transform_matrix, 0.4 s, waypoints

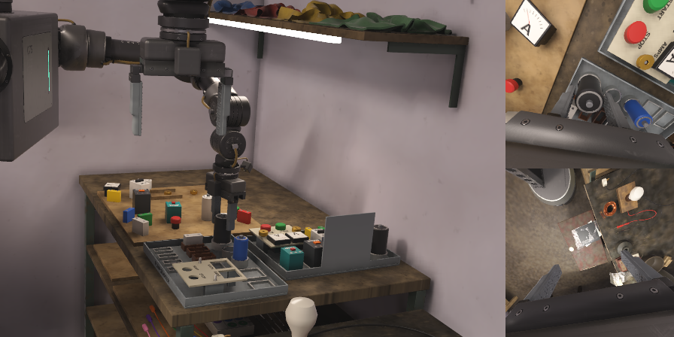R 460 -477 448, 0 0 -100, 97 26 0, 110. L 540 188 76, 0 0 -100, 60 -80 0, 52. Camera 514 -1391 628, 6 97 -25, 100 -4 7
right matrix: -0.261 0.965 0.003 0.460 0.965 0.261 0.000 -0.477 -0.001 0.003 -1.000 0.448; gripper: 0.110
left matrix: 0.802 0.597 -0.002 0.540 0.597 -0.802 0.002 0.188 0.000 -0.003 -1.000 0.076; gripper: 0.052

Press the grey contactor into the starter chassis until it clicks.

right matrix: -0.261 0.965 0.003 0.460 0.965 0.261 -0.001 -0.477 -0.001 0.003 -1.000 0.448
left matrix: 0.802 0.597 -0.004 0.540 0.597 -0.802 0.003 0.188 -0.001 -0.004 -1.000 0.080
